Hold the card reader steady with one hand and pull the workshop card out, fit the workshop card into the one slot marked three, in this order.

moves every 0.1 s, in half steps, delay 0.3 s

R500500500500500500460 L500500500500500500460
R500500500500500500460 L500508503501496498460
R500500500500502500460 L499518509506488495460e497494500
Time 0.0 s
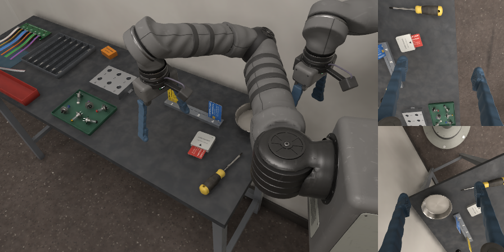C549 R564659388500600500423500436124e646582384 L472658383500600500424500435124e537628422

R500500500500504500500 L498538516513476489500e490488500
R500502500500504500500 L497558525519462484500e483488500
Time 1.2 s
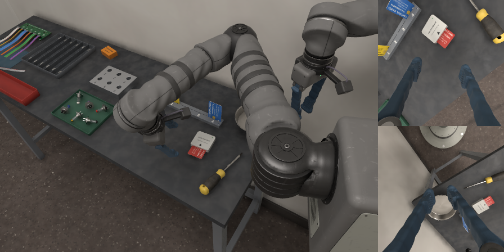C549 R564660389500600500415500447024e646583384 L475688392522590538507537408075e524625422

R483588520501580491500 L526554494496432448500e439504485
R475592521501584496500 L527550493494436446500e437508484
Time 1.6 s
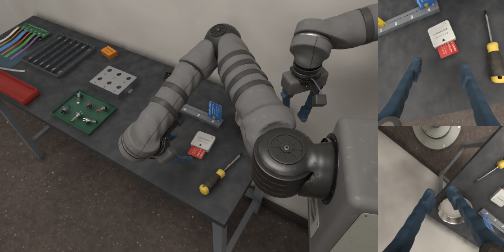C549 R562672391505600500402505480024e641587386 L479699391529581551558528423075e513622419

R418578524502578524500 L514524495496466472500e470514490
R402572525503576534500 L508514496497480483500e482506494
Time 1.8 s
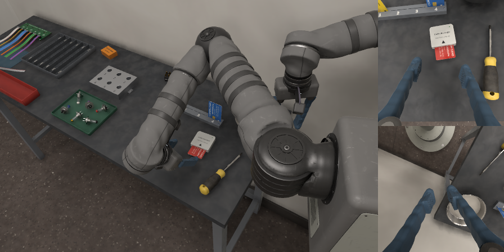C549 R559680393506600498400506507024e637592388 L482704391532576556576516436075e508623418

R392562530499574542500 L504506498497490493500e491498496
R385550533496572546500
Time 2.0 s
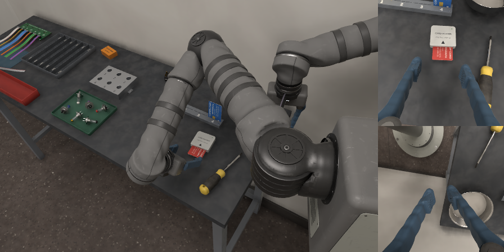C549 R553688395501600498405502532024e633599390 L483707390533573560585505448075e503624416

R383538536491570553500
R379528538489568556500
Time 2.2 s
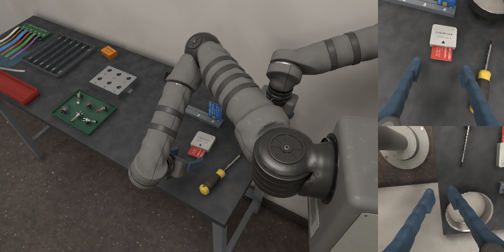C549 R544694397491600499416493553024e631606392 L484708390532572562588501453075e500625415

R382522540486566559500
R386518541483564561500
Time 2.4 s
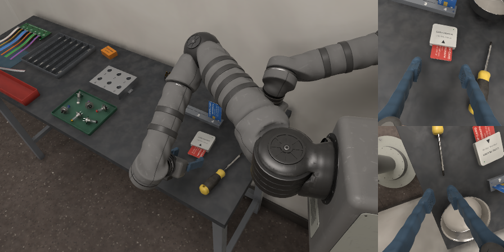C549 R534699400477597501431483571024e630614393 L484708390532572562589500454075e500625415

R397514536479560564500
R411510534474558563500e518630489
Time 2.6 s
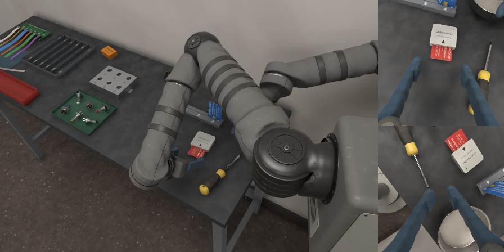C549 R523702403462592503452477584024e630623394 L484708390532572561589500453075e500625415

R429508530473552562500e521634481
R444506526472544559500
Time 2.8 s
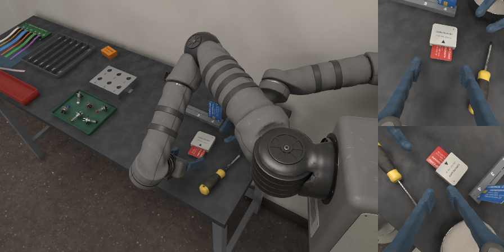C549 R513704407447584507474476593024e630632394 L484708390532572561588500453075e500625415

R462504522476534550500
R475502514481526536500
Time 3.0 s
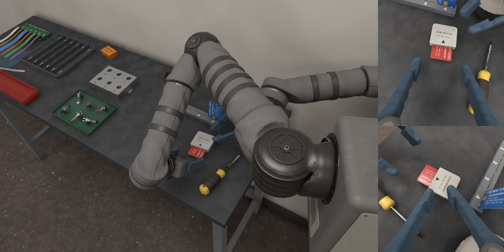C549 R505705409433574511495481598024e630642394 L484708390532572561588500453075e500625415

R486500509489516522500
R494500505496508512500
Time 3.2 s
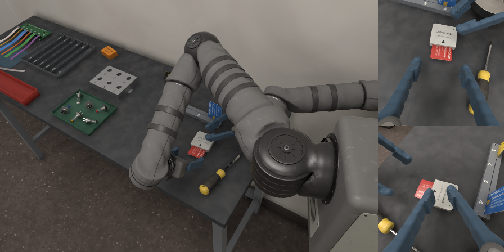C549 R500706412423563514510491599024e632654391 L484708390532572561588500453075e500625415

hold
hold
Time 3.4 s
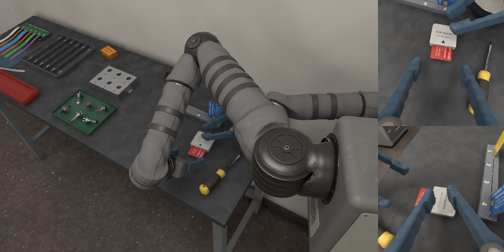C549 R498706413419556516518498598024e633662389 L484708390532572561588500453075e500625415

R500500500 L502502501501500498493
R498508499 L506508512
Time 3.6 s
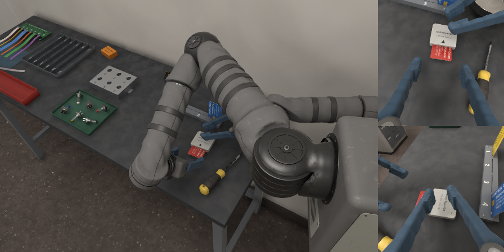C549 R498706413417553517520500598024e634666388 L484708390532572561588500453075e500625415

R498518499 L512516524
R496528499 L522526541
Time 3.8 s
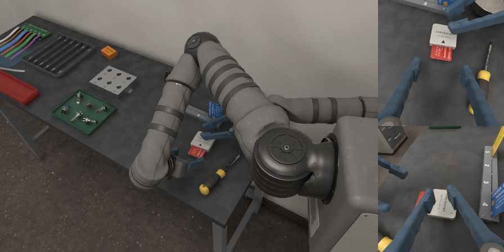C549 R498706413417553517520500598024e634666387 L484708390532572561588500453075e500625415

R497534500 L530534551e568524522
R497532500 L530534554e569522521
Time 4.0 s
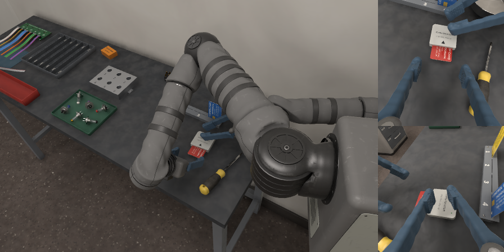C549 R498707413417553517520500598024e634667387 L485709391532572562588500453075e500625415

R500526500 L526530546499500502500e563522516
R500518500 L516522529e547524510
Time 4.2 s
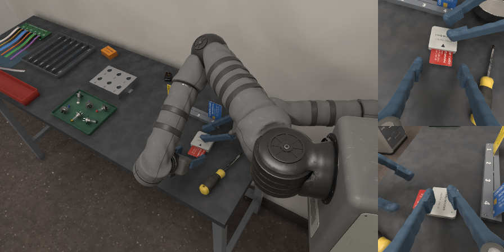C549 R497709413417553517520500598024e633668387 L487712395533572562588500453068e505627417

R500512500 L508516516
R500506500
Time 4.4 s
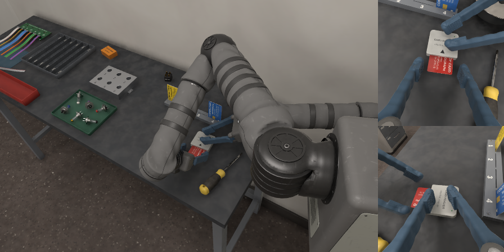C549 R497712413417553517520500598024e633669386 L489715400533572562588500453068e511629419

hold
L500500500
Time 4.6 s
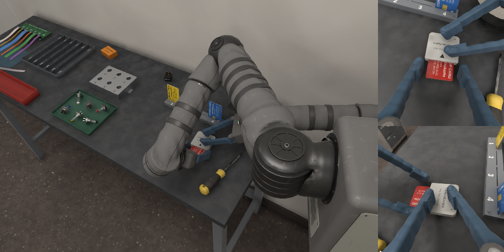C549 R497714413417553517520500598024e633670385 L491717402533572561588500453068e516632420

hold
hold
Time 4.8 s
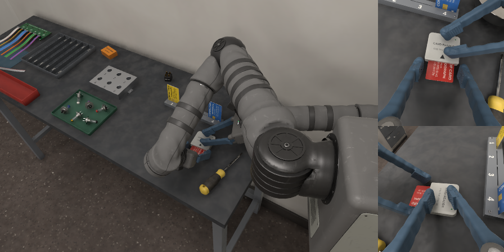C549 R497714413417553517520500598024e632671385 L491718403533572561588500453068e517633420

R500508500
R500512500498502499500 L500502503500500500483
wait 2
R500512500498500499500
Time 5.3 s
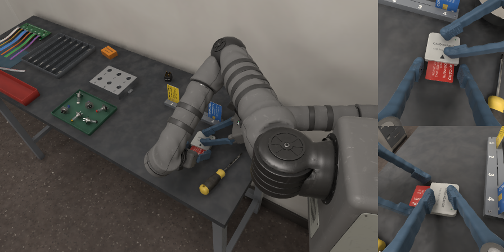C549 R497714413417553517520500598024e632671385 L491717403532572561588500453068e518633421

hold
L500500500500500500496
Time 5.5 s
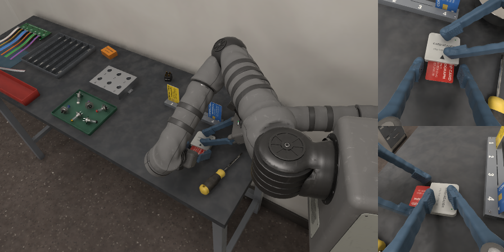C549 R497714413417553518521500598024e632671385 L491718403532572561588500453065e518633421

hold
L498500496
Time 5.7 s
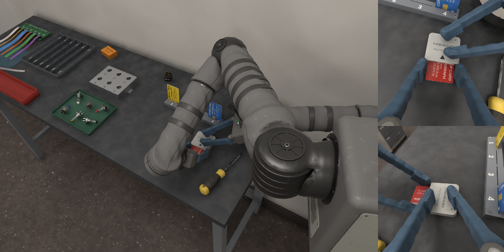C549 R497714413417553518521500598024e632671385 L491718403532572561588500453053e518633421

L496500492
L492500484
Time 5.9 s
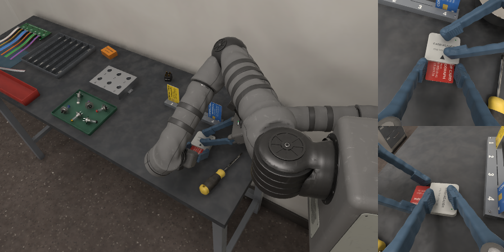C549 R497714413417553518521500598024e632671385 L491718403532572561588500453053e518633421

L486500478
L482500470
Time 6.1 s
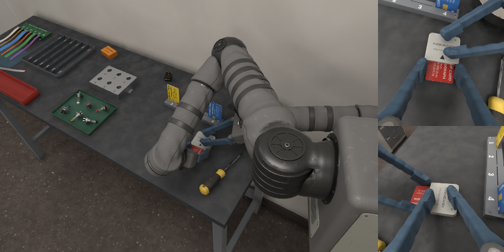C549 R497714413417553518521500598024e632671385 L491718403532572561588500453053e518633421

L480500466
L478500462
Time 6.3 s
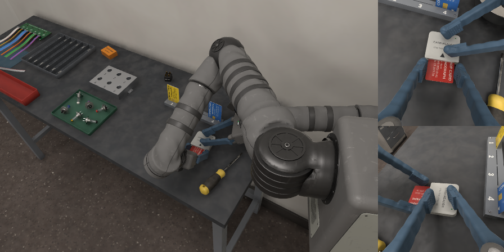C549 R497714413417553518521500598024e632671385 L490718402532572561588500453053e516633420

L478500459
L480500463
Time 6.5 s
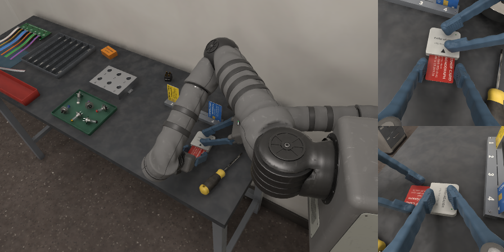C549 R497714413417553518521500598024e632671385 L489718399532572562588500453053e513633419

L484500468
L486500478
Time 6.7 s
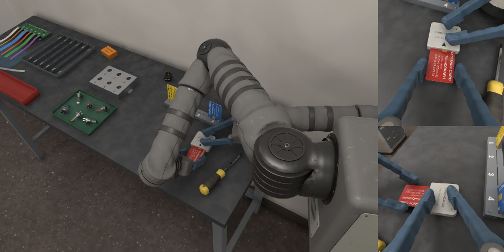C549 R497714413417553518521500598024e632671385 L487718396532572561588500453053e508632418

L489500485
hold
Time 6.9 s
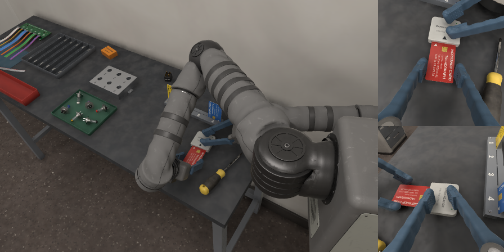C549 R497714413417553518521500598024e632671385 L485718392532572561588500453053e503632416

L498502496
hold
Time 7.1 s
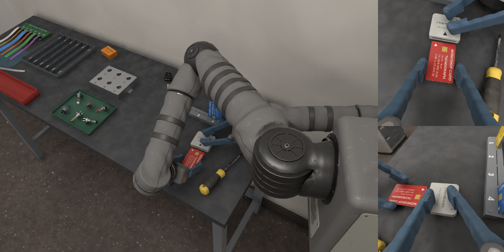C549 R497714413417553518521500598024e632671385 L484718390532572561588500453053e499632415

hold
hold
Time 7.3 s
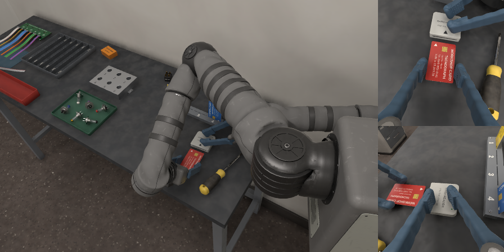C549 R497714413417553518521500598024e632671385 L484718390532572561588500453053e498632414

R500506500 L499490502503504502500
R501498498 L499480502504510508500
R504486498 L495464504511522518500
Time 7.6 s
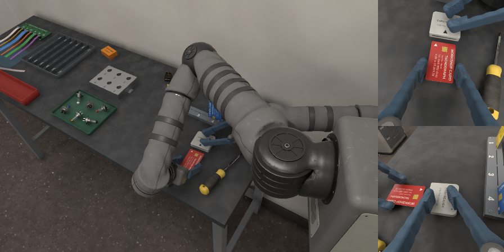C549 R497714413417553518521500598024e632671385 L484718389532572561588500453053e498632414

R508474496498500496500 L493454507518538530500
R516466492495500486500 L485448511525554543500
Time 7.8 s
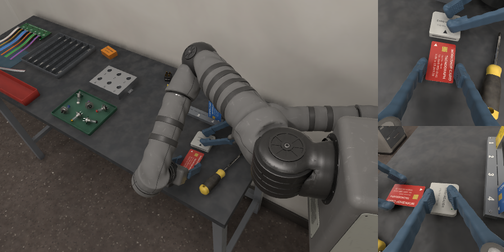C549 R497714413417553518521500598024e632671385 L484717390532572561588501453053e498631414

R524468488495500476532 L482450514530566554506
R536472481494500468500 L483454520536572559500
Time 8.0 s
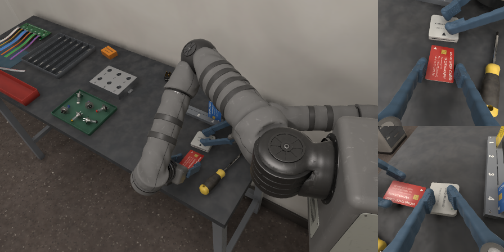C549 R497713413417553518521500598024e633671385 L484715390532572561585506448054e498628414

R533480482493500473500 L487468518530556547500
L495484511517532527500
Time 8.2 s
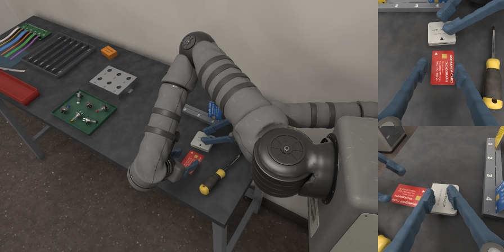C549 R498710412419556517521501598024e633668387 L482710391533572561574520436049e497622414

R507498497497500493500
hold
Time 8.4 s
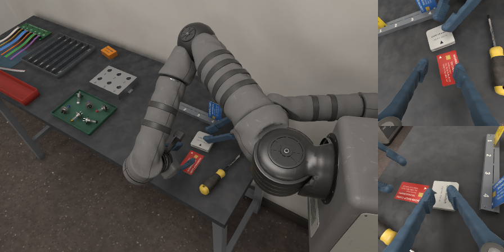C549 R501708411424563516521500598024e633661389 L481705392533572561553540425050e497615412

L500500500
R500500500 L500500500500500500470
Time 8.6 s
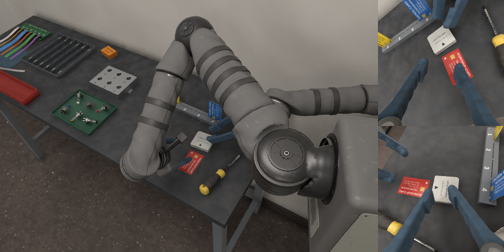C549 R504706410428568515521501598038e633657391 L480704393533571562538550422050e496611411

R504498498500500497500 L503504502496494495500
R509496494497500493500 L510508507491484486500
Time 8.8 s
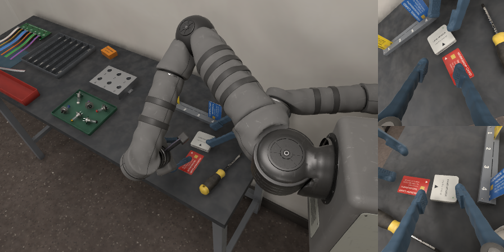C549 R504706410429569515521501598056e633656391 L480703393533571562537551422050e496611411

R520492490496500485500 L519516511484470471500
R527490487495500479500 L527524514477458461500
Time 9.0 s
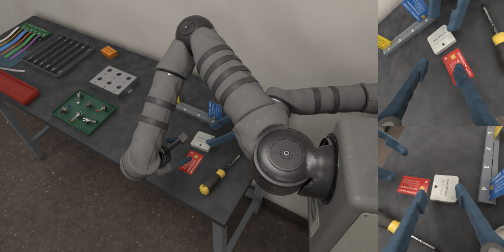C549 R504706410429569515521501598056e633656391 L480703394533571562537551422050e496611411

R528488486495498476500 L531532518471448452500
R525490486494498478500 L535538520468446449500
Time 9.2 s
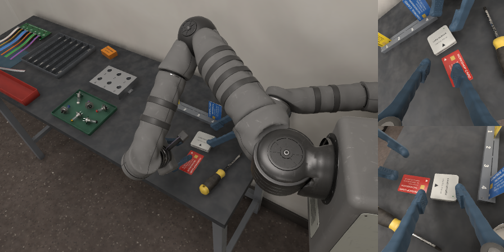C549 R505706409431571514521501598056e633655391 L481704394533571562544546423029e498612412

R517492490497500483500 L530542517473452456500
R509494494 L522542514479462465500
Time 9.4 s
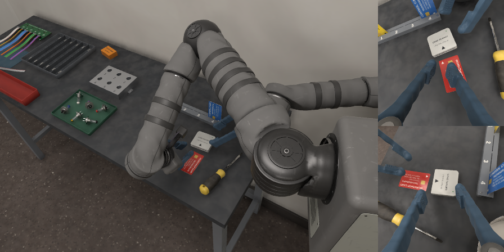C549 R507705408436575514521501598056e633651392 L484707396534572561560533427020e501616414

R504498498499500494500 L514536508486476478500
R503500500 L506528505493488490500
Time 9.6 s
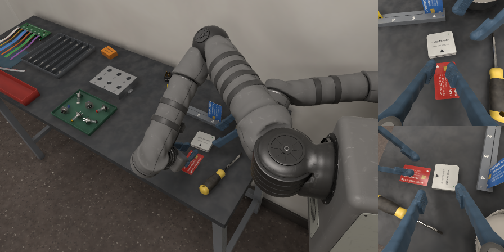C549 R510704407441580512521501598056e632647393 L487710398536572560576515436020e506622417

L503518502
L500510500
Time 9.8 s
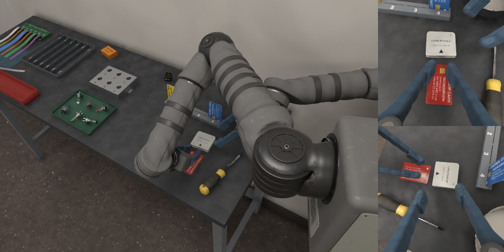C549 R510703406443581512521500598056e631645393 L489714399537572559583503445020e509628419

hold
hold
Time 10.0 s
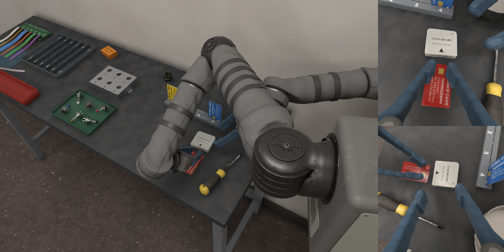C549 R511704406444582512521501598056e630644393 L489716399537572559585500447020e511631419

hold
L500502500
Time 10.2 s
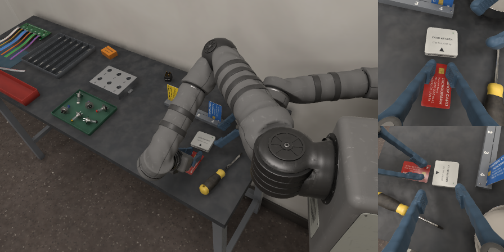C549 R511704406444582512521501598056e630644393 L489717399537572559585500447020e511633419

hold
hold
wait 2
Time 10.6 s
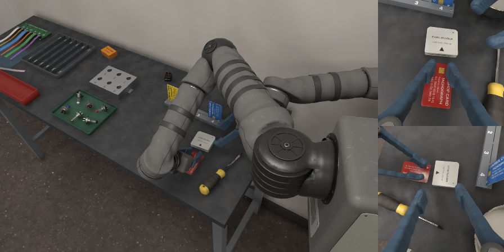C549 R511704406444582512521501598056e630644393 L489717399537572559585500447020e511633419

hold
L496502495
L491502486
L483502473
L474500461
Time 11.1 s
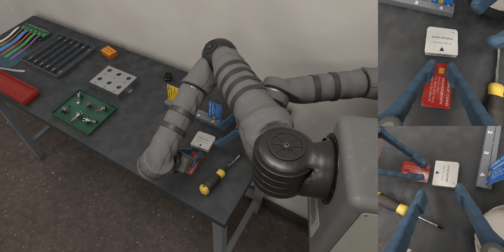C549 R511704406444582512521501598056e630644393 L489718399537572559585500447020e511633419

L466500451
L464502447500502500500
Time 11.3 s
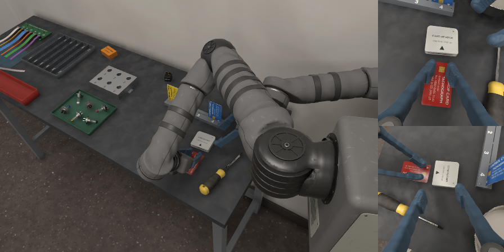C549 R511704406444582512521501598056e630644393 L488718398537572559585500447020e510633419

L464502444
L464502444
